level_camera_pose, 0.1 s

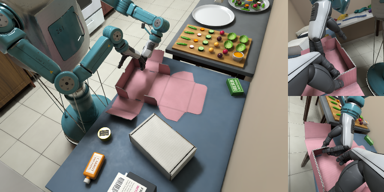R -105 701 756, -23 97 -3, 96 23 16, 96, tips 15 -12 123, 21 106 124, 4 106 125. L -51 735 827, -35 93 12, 26 -3 96, 0, tips 15 -37 124, 21 -50 125, 5 -51 125. Base. Camera 790, -4 78 62, 100 5 0
R474675439477597497596523516096t500500500i500500500m500500500 L487684457465593512526497596000t500500500i500500500m500500500 B500500500

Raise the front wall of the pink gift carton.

R473679440474597500597526499096t500500501m499499501 L487685457465593513526497596000t499487496i499507497m500506497
